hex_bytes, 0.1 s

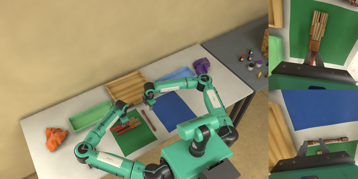R 73 1488 1076, 0 100 0, 51 0 -86, 42. L -116 1492 933, -1 100 0, 51 0 -86, 15. Base. Camera 1566, -2 77 64, 100 2 0

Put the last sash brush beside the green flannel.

8957EE7FD8008008009E186680486B800800800FFB800800800
